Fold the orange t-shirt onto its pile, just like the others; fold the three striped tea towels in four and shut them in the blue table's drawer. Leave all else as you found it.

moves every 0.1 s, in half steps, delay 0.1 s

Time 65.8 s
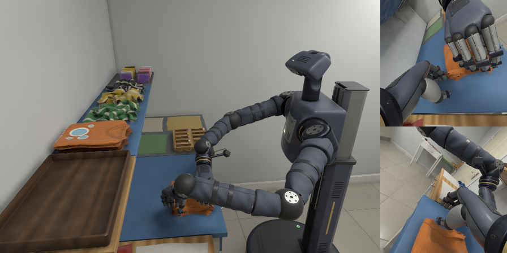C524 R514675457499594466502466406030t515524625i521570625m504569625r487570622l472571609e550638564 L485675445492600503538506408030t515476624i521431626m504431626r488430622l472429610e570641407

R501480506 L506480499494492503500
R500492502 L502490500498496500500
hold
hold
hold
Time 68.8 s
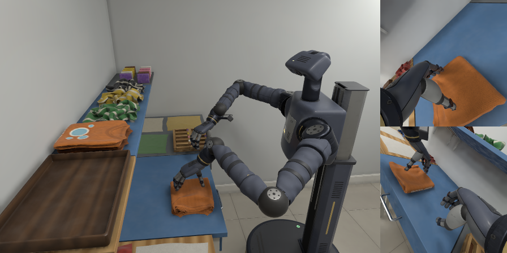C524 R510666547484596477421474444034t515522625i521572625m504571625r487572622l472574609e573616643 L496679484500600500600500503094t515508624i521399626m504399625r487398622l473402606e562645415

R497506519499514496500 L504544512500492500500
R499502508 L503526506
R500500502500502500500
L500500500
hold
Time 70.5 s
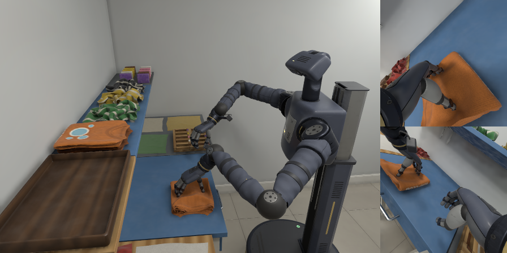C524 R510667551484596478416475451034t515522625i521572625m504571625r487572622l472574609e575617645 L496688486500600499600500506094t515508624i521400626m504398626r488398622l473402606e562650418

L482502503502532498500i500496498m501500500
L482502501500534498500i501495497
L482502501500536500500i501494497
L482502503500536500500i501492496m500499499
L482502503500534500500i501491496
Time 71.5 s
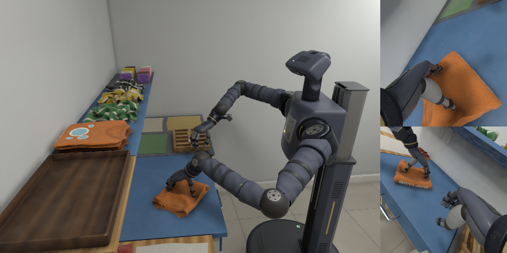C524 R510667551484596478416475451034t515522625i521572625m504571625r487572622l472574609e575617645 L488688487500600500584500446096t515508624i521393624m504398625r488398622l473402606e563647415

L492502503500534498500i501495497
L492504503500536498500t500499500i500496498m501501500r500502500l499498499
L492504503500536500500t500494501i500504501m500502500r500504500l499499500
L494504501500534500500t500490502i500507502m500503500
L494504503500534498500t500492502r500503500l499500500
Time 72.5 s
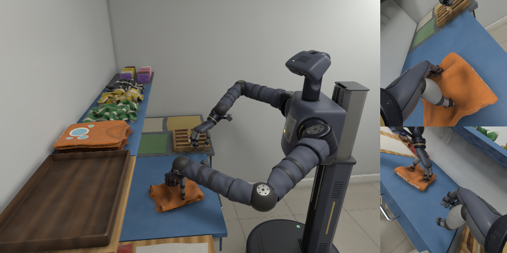C524 R510667551484596478416475451034t515522625i521572625m504571625r487572622l472574609e575617645 L484688488500600500531500405085t516502625i521401626m504402625r488403621l472403606e556647423

L498504502498530500500r500502500
L500504502498524500500t499500500
L502506502498518498500
Lt499500500
hold
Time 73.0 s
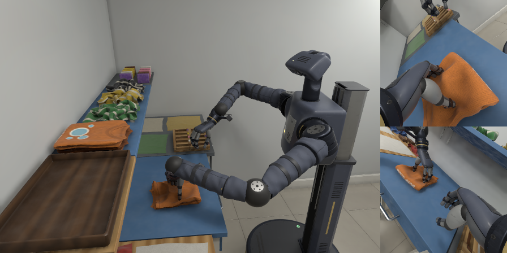C524 R510667551484596478416475451034t515522625i521572625m504571625r487572622l472574609e575617645 L483688488499600501510501400086t515503625i520401626m503403626r488405621l473404607e552646428

hold
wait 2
R497502492t501504499i500499500r500499500l500498500 L500484500t500501500
R495502483t501508499i500497500m500499500 L502462500t500498499i501499499m501504499r500505500l500503501
R494504475500502500500t500503500i500499500m500500501 L502454498500494500500t500490499i501507499m500511499r500512500l500511502
R495504470t500504500i500498500m500499500e476500475 L503458495502486502500t500490500m500512500r500512500l500509502
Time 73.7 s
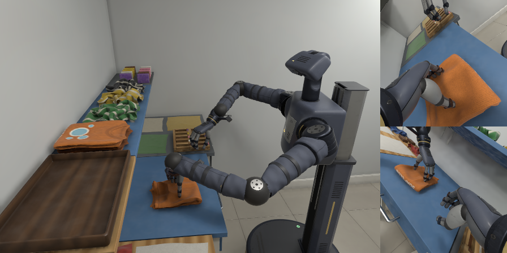C524 R509667548485596478416475451028t515527624i521570625m504571625r487571622l472572609e574618644 L483683488500600500510500401083t515502625i521402627m504405625r488408621l473407608e552645429

R493502469500504500500t500496500i500500501m500499500 L507468493504476501500t500488500i500506498m500512500r500512500l500512501
R493502467498506500500t500496500i500500501 L508476489506470501500t500488500i500508499m500512500r500512500l500513500
R493504467498506500500i500501500 L510482484509468503500t500490500i500512500m500512500r500512500l500512500
R493504467500506500500 L513484482509468503500t500490500i500513500m500512500r500507500l500505500e536494456
R493504467500508498500 L515486477507468503500t500490500i500512500m500505500r500505500l500504500
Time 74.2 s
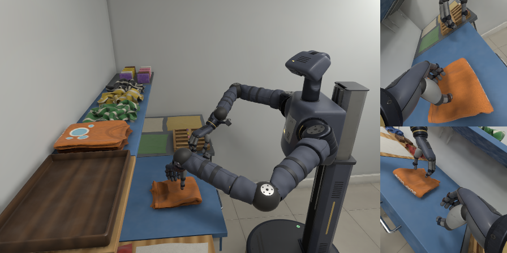C524 R507669540484596477414475456031t515524624i521570626m504570625r487571622l472572609e567619637 L485675485497600505535506406047t515484624i521418625m504425625r488428621l473427609e557644420

R493504467498508498500 L516488475507468503500t500491500i500512500m500505500r500503500l500503500
R493504469498506500500 L517490477506468501500t500496499i500503500
R493504469498506500500 L517492479506468501500t501484495i499508498m500508498
R491504469498506500500 L517492481507468503500t500499500i500501500m500501500
R491506469500506500500 L519494481507468503500t500491498i500506499m500501499
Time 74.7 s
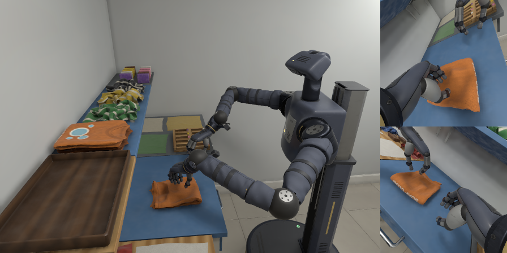C524 R505670530483596477411475462031t515524624i521570626m504570625r487571622l472572609e561622629 L490672479493599510562512422020t516468622i521432624m504435624r488432621l473430609e568642409

R493506469500506500500e481504467 L518498483508468501500t499506502i500500501m500497501
R493508471500506498500e483504470 L516500487508468501500t500498500i500501500m500501500
R491508471498506498500e486506472 L517500491508468501500t500506502i500499501m500499501
R491510471498506500500e485508470 L519504491508468499500t500504501
R492512473500506500500 L519508491508468499500
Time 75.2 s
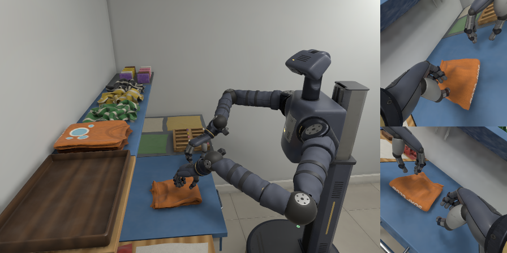C524 R502672522483596477409476467031t515524624i521570626m504570625r487571622l472572609e556623620 L494672476488598514582518446023t515471624i521433625m504434625r488432621l473430609e577639402

R494514473500506498500 L519510491506468499500
R491512471 L519510493508468499500
R492514473500504500500 L521514493508468497500
R492516475498506500500 L521516495508468499500
R492518473498506498500 L521516495508468499500
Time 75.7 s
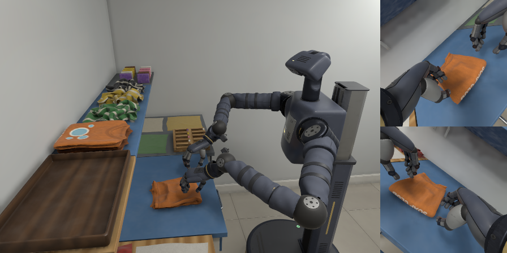C524 R500676514483596478407477472031t515524624i521570626m504570625r487571622l472572609e552627611 L500675473484597517595520475025t515473624i521433626m504433625r488432621l473430609e583640398

R492516475500506498500 L520516497508470499500
R495514479 L518516497506474499500
R496512484498502500500 L514516500504480499500
R496510488498504500500 L510512500504486499500
R497504494500502500500 L506506501502492500500
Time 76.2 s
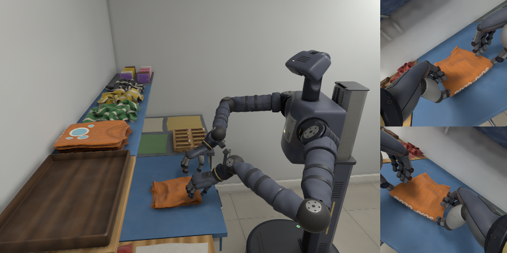C524 R498680508483596477406477476031t515524624i521570626m504570625r487571622l472572609e550630604 L504679472480596519598520500025t515473624i521433626m504433625r488432621l473430609e586643398

hold
R500500500
hold
Rt500498500i500501500m500501500r500501500l500502500 L500502500t500503500i500497500m500497500r500497500l500497500
R502510502500500502500e500500500 L500510500
R504520501501500504500 L502520502501500504500t500503500
R504524499499500504500 L502524502m500499500
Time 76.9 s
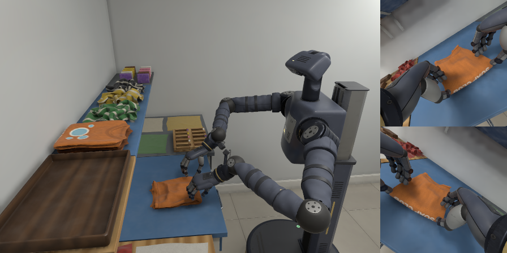C524 R498681508482596478406477476033t515523624i521571626m504571625r487571622l472574609e550631603 L505681472480596519598520503030t515475624i521431626m504431625r488430621l473428609e586644398

R504522499499500504500 L502524502499500504500e504502499
R504522499499500504500 L502524502499500506500
R502522500501500504500 L500522500
R502514502500500502500 L502514500500500502500
L500504500
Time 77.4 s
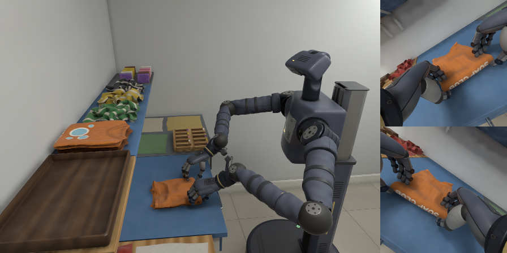C524 R499687508478595477407473476034t515522624i521571626m504571625r487572622l472574609e551636603 L505687473476595518597524503032t515477624i521430626m504430625r488429621l473427609e588646398

R500500500
hold
hold
R500504498 L500504502
R498508498 L498506502
R498508498
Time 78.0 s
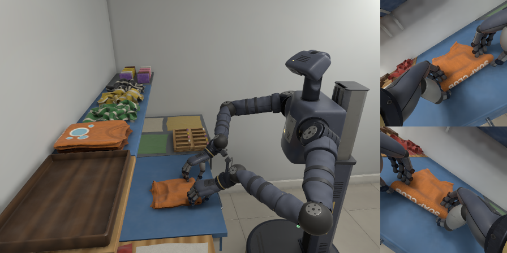C524 R499688508478595477407473477034t515522624i521571626m504571625r487572622l472574609e551637603 L505688473475595519597525503032t515477624i521430626m504430625r488429621l473427609e588646398

R500506500
Rt500500501m500501500 L500504500
Rt500503501i500497500m500497500r500497500l501496500 Li500501500r500503500l500503500
Rt500503500m500499500r500494500l501493500 L498504500t500495499i500503499m500501499r500506500l500506500
Rt501512497i500492498m500496499r500493500l500493500 L498506500t501489498i500506499m500503499l500506500
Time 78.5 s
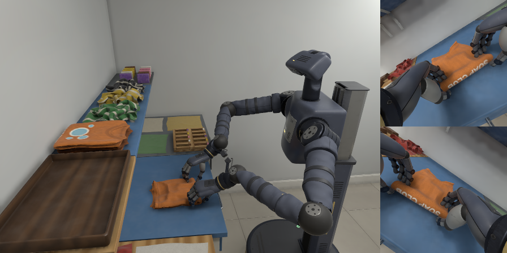C524 R499688508478595477407473476032t515523624i521571626m504571625r487571622l472573609e551637603 L505689473475595519597525503032t515477624i521430626m504430625r488430621l473428609e588646398

Rt502520494i500488497m500493498r500494500l500495500 Lt501483496i500509498m500504499
Rt501510498i500494499m500496499 Lt501488497i500507499r500502500
R500502500t500500501i500499500m500498500l500498500 L500502502m500503500r500502500l500502500
R500504500m500498501r500498500l500497500 Lt500500501r500503500l500503500
Rt499496501r500498500 L498504500t500503502i500501500
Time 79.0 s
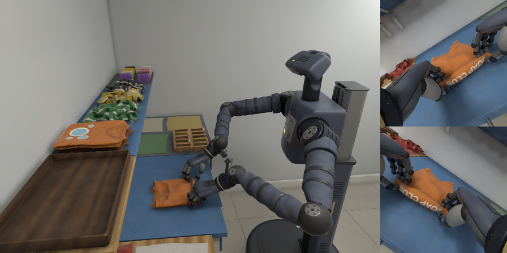C524 R498689508478595477407473477012t517537622i521562624m504567624r487563622l473565609e551637603 L505689473475595519597525503011t516462621i521437624m504434624r488436621l472434609e588647398

R500506500t499497501i500500501r500498500l500498500 L498504500t499504501r500502500l500502500
Rt499497501r500498500l500498500 Lt499504501m500501501r500502500l500502500
Ri500501501 L500506500i500499501r500502500
Rm500498500r500498500 Lt500503501
R500506498t499499500l500499500 Ll500501500
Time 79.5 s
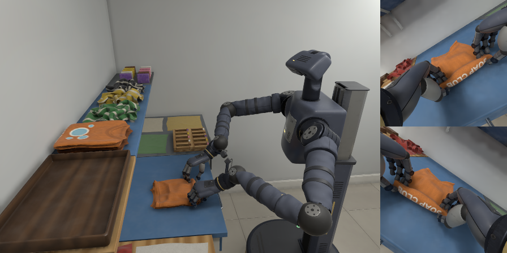C524 R498689508478595477407472477018t516531624i521563625m504566625r487559622l472561609e551638603 L505690473475595519597525503017t515468623i521437625m504435625r488440621l472438609e588647399

Lr500501500
Rt500499500
Rt500498501r500502500l500501500 L498506502t500502501r500499500l500499500
R500508500t500501501i500499500m500496500r500504500l500504500 Lt500501501i500501500m500503500r500497500l500497500
Rt500506499i500497499m500498499r500501500l500501500 Lt500496499i500504499m500501500r499500500l500501500
Rt501514496i500492498m500495499r500498500l500498500 Lt501487496i500508498m500503499r500502500
Rt501518494i500490497m500494498r500496500 Lt502483494i500510497m500505498
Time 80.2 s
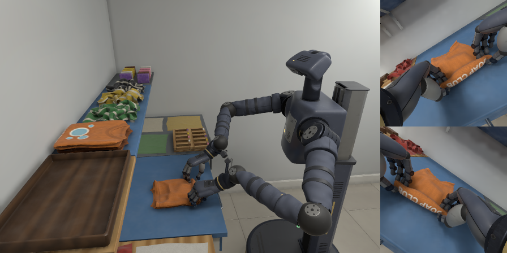C524 R498689507478595477407472477014t516534624i521561625m504565625r487561622l472563609e551638602 L504690473475595519597525503014t515466623i521439625m504436625r487439621l472438609e588647399

R500506500t501516494i500490497m500493498 Lt502484494i499510497
Rt502521490i499486495m500491497l500499500 Lt502479491i499514495m500507498r500501500l500501500
R500508500t502522490 Lt502479490i499515494
Ri499485494m501491497l500499500 Lt503479490i499516494m501507498r500501500l500501500
Rt502522489i499484494r500499500l500499500 Lt503478490m501508498r500502500l500501500
Rm501491497l500498500 Li499517494l500501500
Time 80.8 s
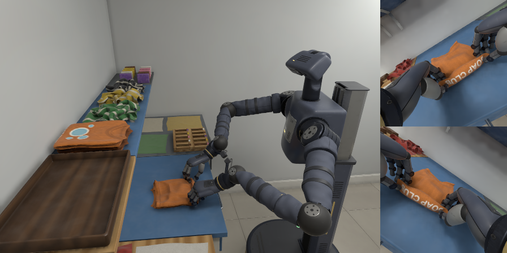C524 R498689507478595477407472477005t516541622i521560625m504562624r487557622l472559609e551638602 L504689473475595519597525503004t516458621i521439625m504438624r488443621l472440609e588647399

Rt502522489i499483494r500499500 Ll500502500
Rr500499500 Lt503478489i499519493m500509497r500501500
Rt502522489m500491497 L500508498r500501500
Rt502523489i499482493r500499500l500499500 Lt503477489l500501500
Rr500499500 Lr500501500
Rm500491497 Li500519493
R500506500 L500504498r500501500
R498490500 L497488496m500509497l500501500
R494470501502502498500m500491497r500499500 L493468497i499520492
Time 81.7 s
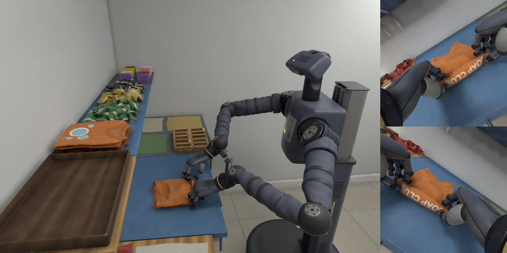C524 R498689507478595477407472477004t516541622i521560625m504561625r487555622l472557609e551638602 L504689473475595519597525502004t516458622i521439626m504438625r488445621l472443609e588647399

R490448502500504498500t503523489 L488446498t503476488m501509497r500501500
R488430504t502517493i500485495m500494498l500499500e494458503 L486430498498502500500t502483493i499516495m501507498
R487426506500504500500t501509497i500490497m500496499e495452505 L482426501498504502500t501491497i499512497m501504499
R483426509500506500500t500508497r500499500e494452501 L476426504499506504500t500491497r500501500l501501500
R481428509498506500500t500510497l501499500 L473430508499506504500m500504498l501502500e473488508
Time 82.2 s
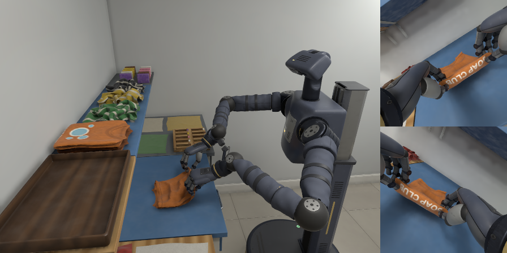C524 R495673508478595478406473480004t516540623i521559625m504559625r487554622l472556609e550629603 L500673473474595518597526500004t516460623i521441626m504440625r488446621l472444609e585642399

R481428511498506500500 L473428510499504504500i500511496r500501500
R484428515498506502500 L478428512499504504500l500501500
R491432518498506502500r500499500 L484432517499506504500m500504499
R495428517498506500500 L487430518497508505500
R501430520498508500500 L491430520497510505500
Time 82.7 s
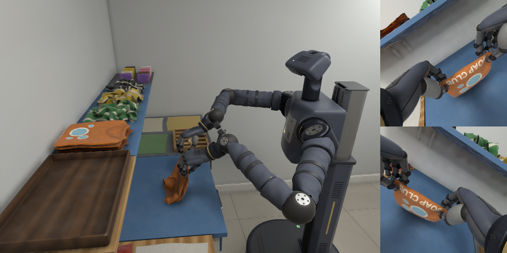C524 R491653512475594477405472486004t516540623i521559625m504559625r487553622l473555609e549618605 L494653477472594518595530495004t516460623i521442626m504441625r488447621l473446609e576639402

R506432523498510500500e506464511 L493430523497510505500
R510432527496510501500e508462515 L494430525497510505500
R512436526496510501500e511462519 L494436527497510505500
R514444524498508500500 L496446525497508505500
R512456522498508500500 L497456521497506505500t500488496
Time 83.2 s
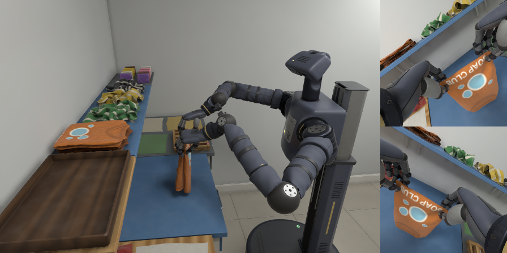C524 R493634519473593477404471495004t516540623i521559625m504559625r487553622l473555609e552608609 L492634483470594518593533485004t516460623i521442626m504441625r488447621l473446609e567635408

R511468517 L499466516498506502500
R505482509500502500500 L499482508
Lm500504498
hold
Lr500501500
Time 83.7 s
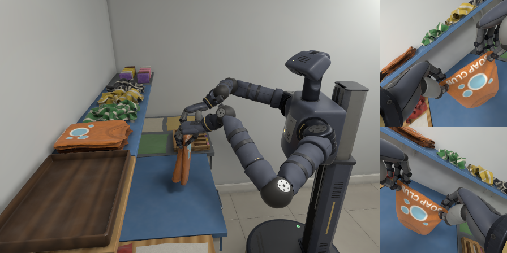C524 R495628522472593477404471499004t515540623i521559625m504559625r487553622l473555609e553604611 L492628486469593518592534481004t516460623i521441626m504441625r488447621l473446609e563632411

R502500500
hold
hold
hold
hold
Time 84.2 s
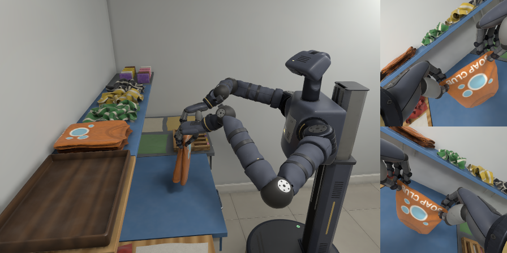C524 R495629522472593477404471498004t515540623i521559625m504559625r487553622l473555609e553604611 L492629486469593518592534481004t516460623i521441626m504441625r488448621l473446609e563632411

hold
hold
hold
hold
hold
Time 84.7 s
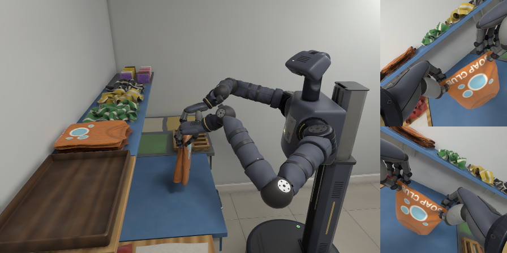C524 R495629522472593477404471498004t515540623i521559625m504559625r487553622l473555609e553605611 L492629486469593518592534481004t516460623i521441626m504441625r488448621l473446609e563632411

hold
hold
hold
hold
R500498500 L500498500
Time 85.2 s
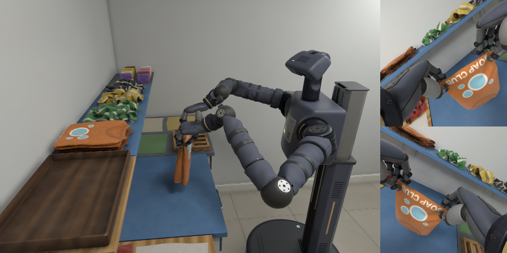C524 R495629522472593477404471498004t515540623i521559625m504559625r487553622l473555609e553605611 L492629486469593518592534481004t516460623i521441626m504441625r488448621l473446609e563632411

R500494500e500492500 L500494500e502490498
R500486500e500486500 L500486502e502482498
R502478500e500478500 L502478502e502478500
R502472502e500472500 L502472500e500474500
R500466502e500466500 L500466500e500466500
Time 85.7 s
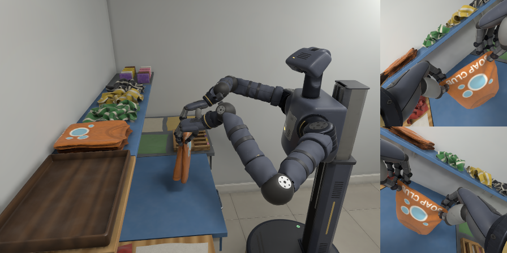C524 R495625521472593477404471498004t515540623i521559625m504559625r487553622l473555609e553601611 L492625486469593518592534481004t516460623i521441626m504441625r488448621l473446609e563629411

R500460500e500460500 L500460500e500458500
R500452500e500454500 L500452500e500454500
R502446500e500452498 L502446500e498452500
R500446500e500452498 L502446500e496452503
R500452500e500454500 L500452500e498456500
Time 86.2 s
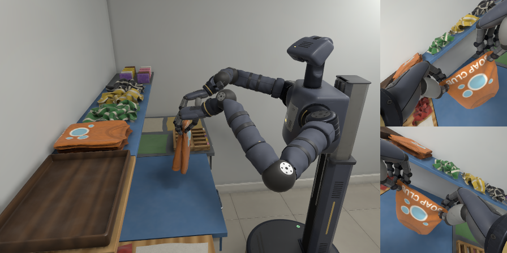C524 R495612521472593477404471498004t515540623i521559625m504559625r487553622l473555609e553590611 L492612486469593518592534481004t516460623i521441626m504441625r488448621l473446609e563617411

R500456500e500458500 L500458500e500458500
R500458500e500458500 L500460500e500458500
R500458502e500458500 L500458500e500458500
R500458502e500458500 L500456500e500458500
R500456500e500458500 L500456500e500458500
